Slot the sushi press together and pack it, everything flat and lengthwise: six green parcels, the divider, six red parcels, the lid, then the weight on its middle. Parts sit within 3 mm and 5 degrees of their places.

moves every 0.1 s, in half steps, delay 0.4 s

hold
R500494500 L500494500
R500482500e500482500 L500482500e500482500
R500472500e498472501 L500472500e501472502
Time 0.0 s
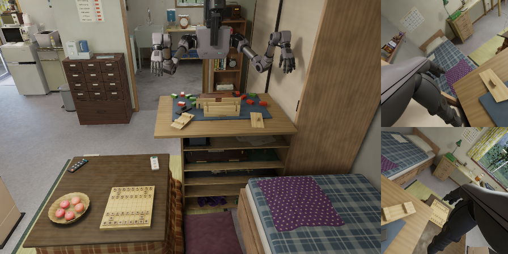C532 R455640651500600500504500400096t515488623i526605624m505606625r484606622l460602603e464657720 L667640659500600500496500600096t515512623i526395624m505394625r484394622l460398603e652657728

R500474500e500472503 L500474500e501472502
R500488500e498486501 L500488500e501486502
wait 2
L500498500
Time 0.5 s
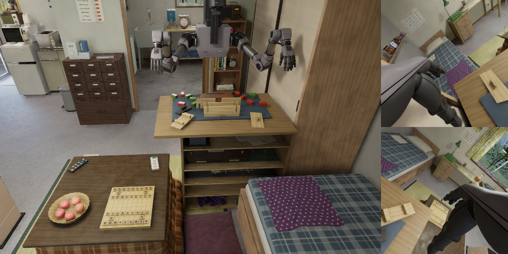C532 R455635651500600500504500400096t515488623i526605624m505606625r484606622l460602603e465653720 L667635659500600500496500600096t515512623i526395624m505394625r484394622l460398603e652653727

R500498500
hold
hold
Lr501516501l501505502
Lr504544492l506528506
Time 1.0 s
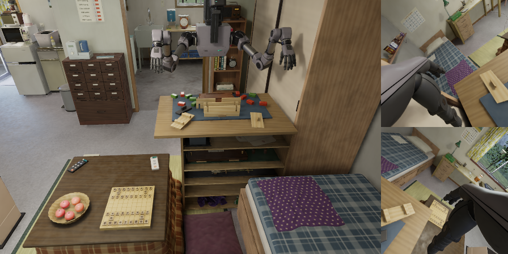C532 R455634651500600500504500400096t515488623i526605624m505606625r484606622l460602603e464651720 L667634659500600500496500600096t515512623i526395624m505394625r484394622l460398603e652651728

Lr505562465l512557490
Lr503548448l511557461
Lr501522457l506533454
Ll501507470
Lr500500492l499499489
Lr500499496l500500495
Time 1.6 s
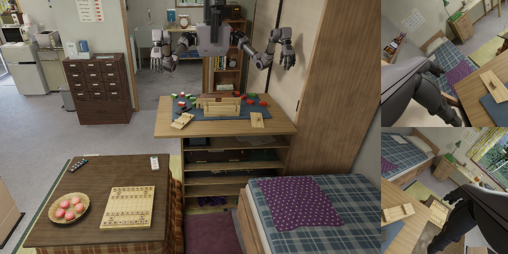C532 R455634651500600500504500400096t515488623i526605624m505606625r484606622l460602603e464651720 L667634659500600500496500600096t515512623i526395624m505394625r488439612l467429608e652651728

B497498495
B489495485
B480492472
B472489459
B465486448
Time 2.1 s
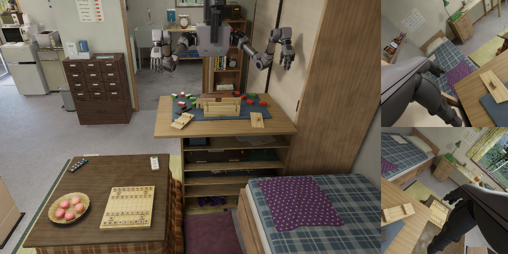C532 R455634651500600500504500400096t515488623i526605624m505606625r484606622l460602603e464651720 L667634659500600500496500600096t515512623i526395624m505394625r489461567l473462561e652651728

B457483438
B452482432
B449481427
B448481425
B447480423
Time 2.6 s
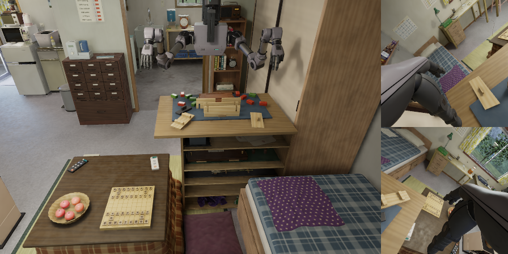C532 R432634675500600500492500400096t515488623i526605624m505606625r484606622l460602603e450651743 L644634658500600500508500600096t515512623i526395624m505394625r489460566l473463560e637651728

B448481425
B452482431
B456484437
B463486447
B470488456
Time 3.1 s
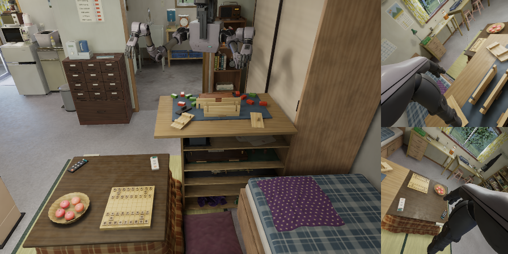C532 R396634734500600500468500405096t515488623i526605624m505606625r484606622l460602603e428651802 L597634666500600500532500595096t515512623i526395624m505394625r489460566l473463560e604651736

B478491468
B487494479
hold
hold
hold
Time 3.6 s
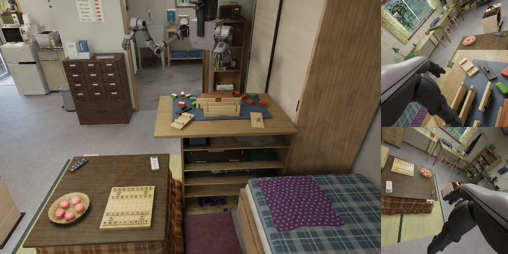C532 R375634802500600500445500416096t515488623i526605624m505606625r484606622l460602603e423651853 L553635685500600500555500584096t515512623i526395624m505394625r489460566l473463560e580651750

hold
hold
hold
L503506495t500497501i500503501m500504500
L507516486t500493501i499507501m500507500
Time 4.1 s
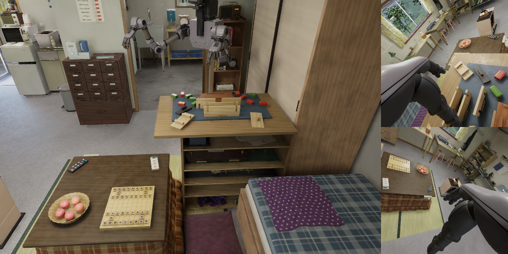C532 R374634811500600500442500418096t515488623i526605624m505606625r484606622l460602603e423651860 L547634688500600500558500582096t515512623i526395624m505394625r489460566l473463560e577651752

L512528471t500490501i499510501m500510500
L518538459t500489501i499510500m500511500
L522540452500498500500t500490500i499510500m500511500
L524540451500494500500t500489500i499510500m500511500
L521552456498488501500t500489500i499510500m500511500
L517568465497482500500t500489500i499510500m500511500
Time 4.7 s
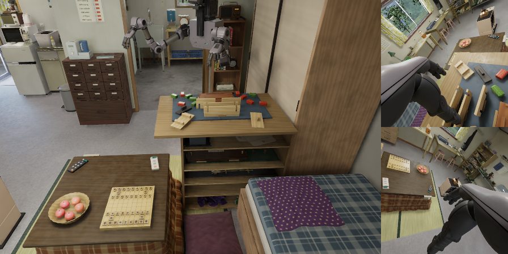C532 R374634811500600500442500418096t515488623i526605624m505606625r484606622l460602603e423651860 L548637686500600500558500581092t515507624i525400626m505399625r489460566l473463560e579652752

L517574470499478498500t500489500i499511500m500511500
L517574470500476500500t500490500i499511500m500511500
L515574471500478500500t500491500i500505500m500505500
L515574471499478498500t500498500i500505500m500504500
L515576471497478500500t500497500m500502500
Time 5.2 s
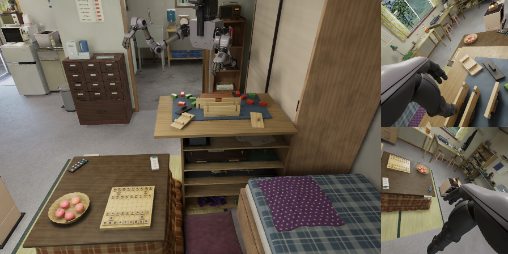C532 R374634811500600500442500418096t515488623i526605624m505606625r484606622l460602603e423651860 L554651673500600500551500586056t515489625i524418626m505418625r489460566l473463560e583655753

L515576471498478501500t500495499i500505499m500504499r500500499l500500499
L515574471500478500500t500499500i500501500m500501500r500499500l500499500
L515572471499480498500t500499500r500500501l500499500
L515574471499480498500t500501500r500500501l500500501
L514572473500478500500i500499500
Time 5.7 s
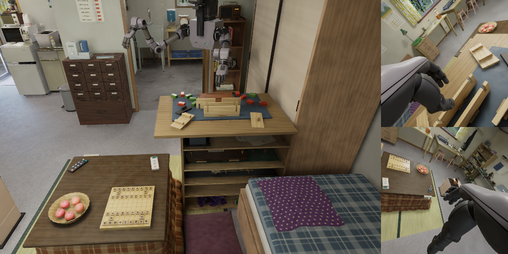C532 R373634811500600500442500418096t515488623i526605624m505606625r484606622l460602603e423651860 L558672665500600500532500595035t515479625i523429626m505429625r489460566l473463560e584662757

L514568473498478501500
L513558476497482500500
L510544484499488498500
L504528489499492498500
hold
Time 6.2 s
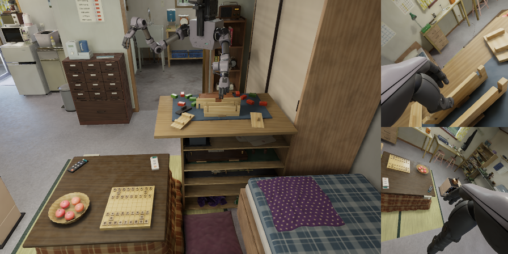C532 R374634811500600500442500418096t515488623i526605624m505606625r484606622l460602603e423651860 L562692658500600501512499599031t515477624i523430626m505430625r489460567l473462560e581664758

hold
L500500500
hold
hold
hold
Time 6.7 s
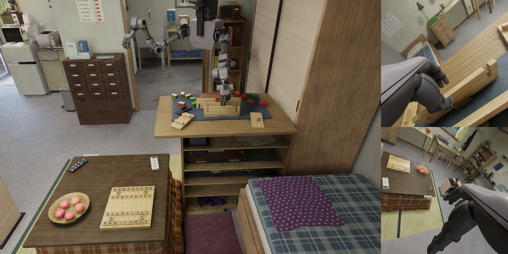C532 R374634811500600500442500418096t515488623i526605624m505606625r484606622l460602603e423651860 L564702654500600500502500600032t515477624i523429626m505430625r489460567l473462560e578662758

L502500499
hold
L502498499
hold
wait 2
L500524500t500497500i500505500m500504500
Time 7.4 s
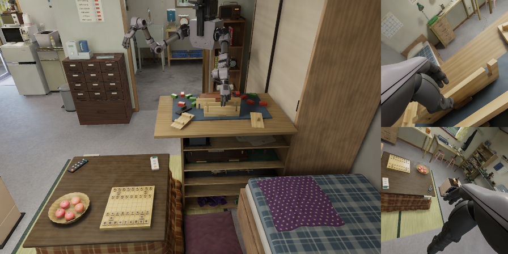C532 R374634811500600500442500418096t515488623i526605624m505606625r484606622l460602603e423651860 L565702653500600500502500600032t515477624i523429626m505430625r489460567l473462560e578662758

L500546500t500495500i499506500m500505500
L501546502i499506500m500505500
L500530500t500496500i499506500m500505500
L499518498t500496500i499506500m500505500
L499508498t500496500i499507500m500505500
L500502500t500496500i499507499m500505500
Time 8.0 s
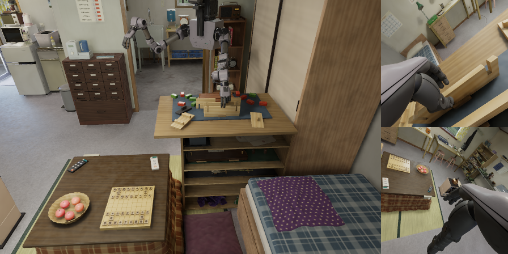C532 R374634811500600500442500418096t515488623i526605624m505606625r484606622l460602603e423651860 L565707653500600500502500600026t515474624i522433626m505433625r489460567l473462560e577663758

Lt500496500i499507499m500505500
Lt500496500i500502500m500505500
Lt500501500m500505500
L500496500m500506500
L500490500t501491498i499507498m500504498r500500499l500500499
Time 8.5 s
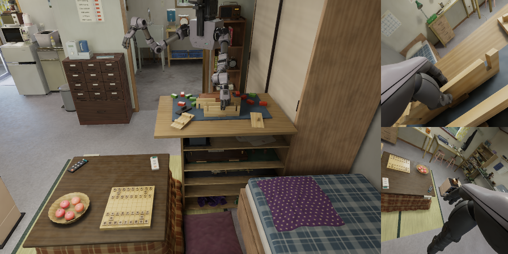C532 R374634811500600500442500418096t515488623i526605624m505606625r484606622l460602603e423651860 L565712653500600500502500600012t515468624i521442626m505440625r489460567l473462560e576663758

L500474500t502480494i499510496m500506496r500500497l500500497
L500462500t502473490i499512495m500508494
L500472500i499512495r500500497l500500497
L500488500i499514495m500510495r500500497l500500498
Lt503477491m500511494r500500497l500500498
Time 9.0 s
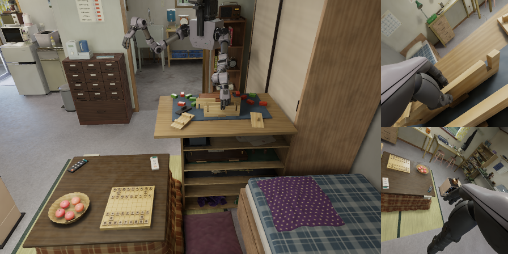C532 R374634811500600500442500418096t515488623i526605624m505606625r484606622l460602603e423651860 L565711653500600500502500600009t515470625i521445626m505446626r489460566l473462560e577663758

Lr500500497l500500498
Lt504477492l500501499
Li499514494
hold
hold
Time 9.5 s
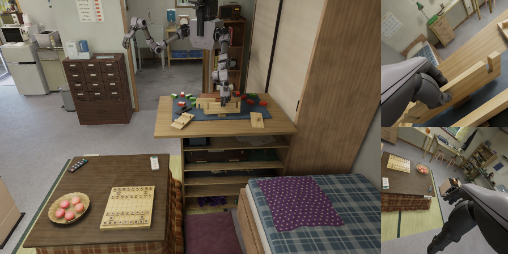C532 R374634811500600500442500418096t515488623i526605624m505606625r484606622l460602603e423651860 L565705653500600500502500600006t514466624i521444626m505444625r489460561l473462556e577663758

Li499512495
hold
hold
hold
hold
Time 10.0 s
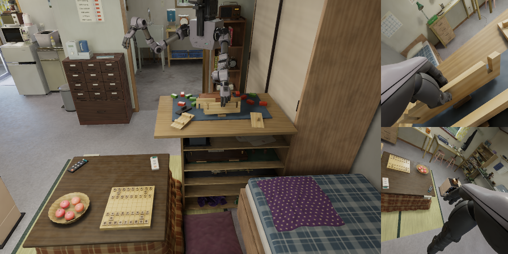C532 R374634811500600500442500418096t515488623i526605624m505606625r484606622l460602603e423651860 L565705653500600500502500600006t515466624i521445626m505445625r489460560l473463555e577663758

hold
L500484500
L500464500
L499438508
L500420521501500502500
L499420543
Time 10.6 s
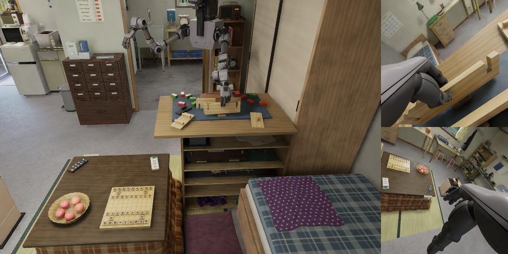C532 R374634811500600500442500418096t515488623i526605624m505606625r484606622l460602603e423651860 L565705653500600500502500600006t515466624i521444626m505445625r489460560l473463555e577663758

L498428562501500502500
L497450584
L498470596500498503500
L496494603501500504500
L497508602503500503500
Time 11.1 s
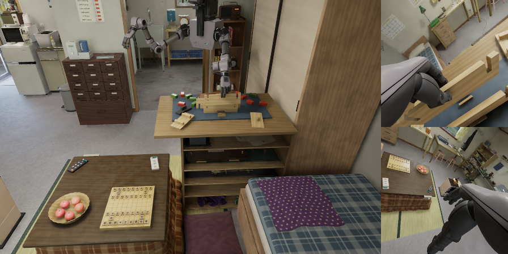C532 R374634811500600500442500418096t515488623i526605624m505606625r484606622l460602603e423651860 L564687660500600499502501600006t515466624i521444626m505445625r489460560l473463555e581665759

L497518599503500503500
L496528600
L497534599503500503500
L496538595
L497550584504500502500
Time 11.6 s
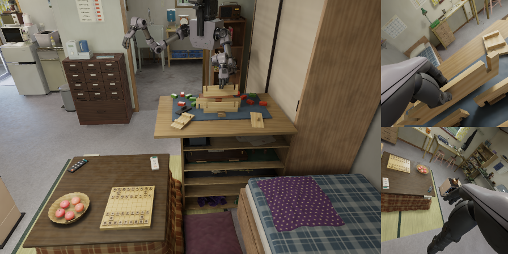C532 R374634811500600500442500418096t515488623i526605624m505606625r484606622l460602603e423651860 L564683686497600499501501600006t515466624i521444626m505445625r489460560l473463555e595678771

L497560571503500503500
L498554544
L500538518
L500520506503500500500
hold
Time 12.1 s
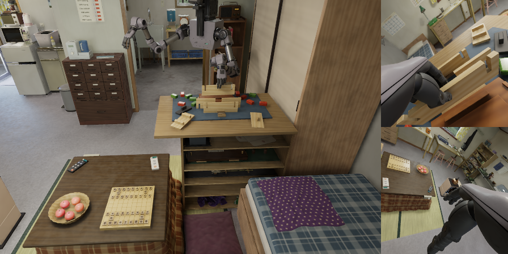C532 R373634811500600500442500418096t515488623i526605624m505606625r484606622l460602603e423651860 L562694710495600500501501600006t515466624i521444626m505445625r489460560l473463555e606689788

hold
hold
L499502498
L499506498
L500510500
L502512499
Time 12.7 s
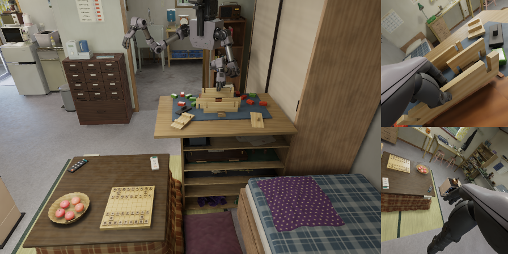C532 R374634811500600500442500418096t515488623i526605624m505606625r484606622l460602603e423651860 L562701715495600500501500600006t515466624i521444626m505445625r489460560l473463555e608693797

L500512500
L500510500
L500510500
L500512500
L500512500
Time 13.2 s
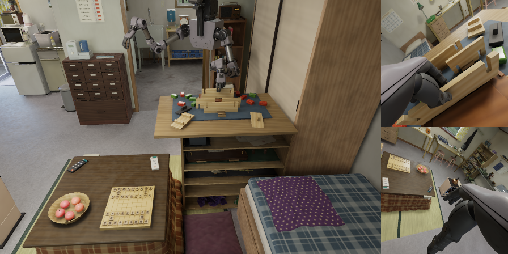C532 R374634811500600500442500418096t515488623i526605624m505606625r484606622l460602603e423651860 L562702715495600501501499600006t515466624i521444626m505445625r489460560l473463555e608693798

L500498500
hold
hold
hold
hold
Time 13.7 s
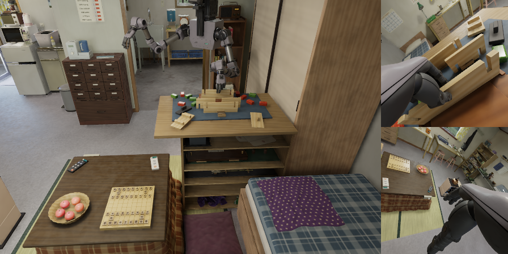C532 R374634811500600500442500418096t515488623i526605624m505606625r484606622l460602603e423651860 L562705714495600500501500600006t515466624i521444626m505445625r489460560l473463555e608693799

hold
L500496500
L500490500
L499486498
L499488498
L500492500
hold
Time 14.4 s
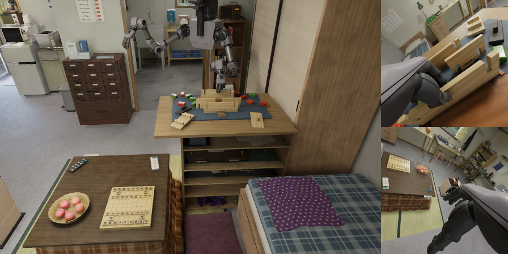C532 R374634811500600500442500418096t515488623i526605624m505606625r484606622l460602603e423651860 L562704715494600501501499600006t515466624i521444626m505445625r489460560l473463555e608693798

hold
hold
L500500500500502500500
L500504500
L500506500500502500500
L500510500
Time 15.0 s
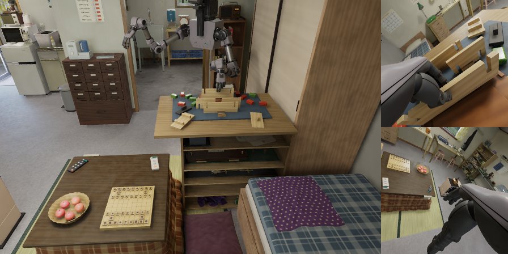C532 R374634811500600500442500418096t515488623i526605624m505606625r484606622l460602603e423651860 L562702715495600501501499600006t515466624i521444626m505445625r489460560l473463555e608693797

L500510500
L500512500
L500512500
L500510500
L500508500
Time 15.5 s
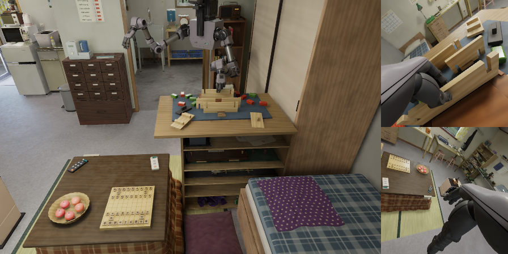C532 R374634811500600500442500418096t515488623i526605624m505606625r484606622l460602603e423651860 L562704714495600501502499600006t515466624i521444626m505445625r489460560l473463555e608693798

L500500500
hold
hold
hold
hold
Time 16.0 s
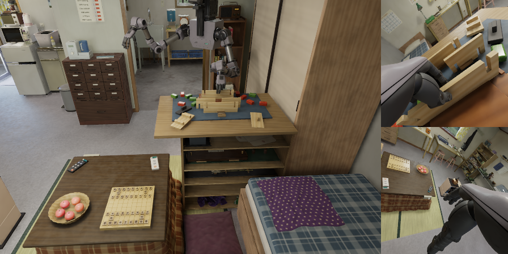C532 R374634811500600500442500418096t515488623i526605624m505606625r484606622l460602603e423651860 L562706714495600500502500600006t515466624i521444626m505445625r489460560l473463555e608693799

hold
Lt502485495i499508497m500507496
Lt500496499i500502499m500502499
Lt500501500i500499500m500499500
hold
Lt500501500i500499500m500499500
hold
Lt500503500i500496500m500496500
Lt500507500i501492500m500492500r500500502l500500502
Lt500508500i501491500m500491500r500500504l500500503
Lt500505500r500500505l500499504
Lt500501500r500500504
Lt500498500
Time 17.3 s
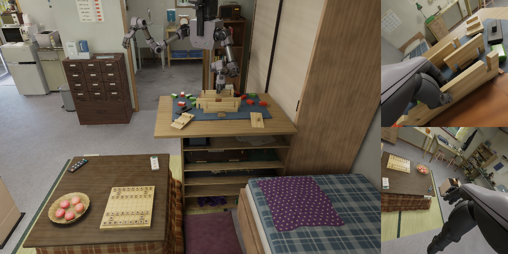C532 R374634811500600500442500418096t515488623i526605624m505606625r484606622l460602603e423651860 L562706714495600501502499600012t515469625i521441626m505442625r489460560l473463555e608693799

Li500500499
Lr500500501
hold
hold
hold
hold
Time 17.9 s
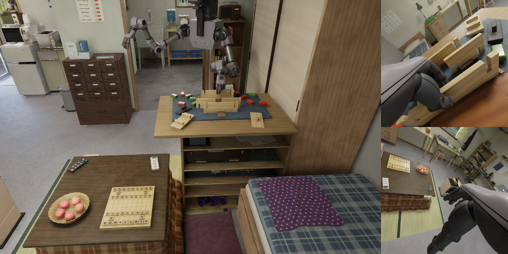C532 R374634811500600500442500418096t515488623i526605624m505606625r484606622l460602603e423651860 L562706714495600501502499600026t515474625i522433625m505433625r489460565l473462559e608693799

L500500503
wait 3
L499486498t500502500i500498500m500498500
L499470496t500503500i500497500m500497500
L501446486m500497500
L502432475
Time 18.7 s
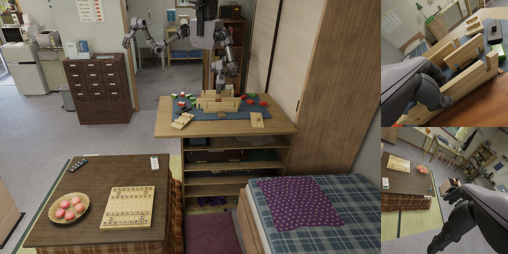C532 R374634811500600500442500418096t515488623i526605624m505606625r484606622l460602603e423651860 L562706715495600501502499600025t515474625i522433625m505433625r489460566l473462559e608693799

L503446445
L502472419500500497500
L504496405499500496500
L502514407499500496500
L502528407
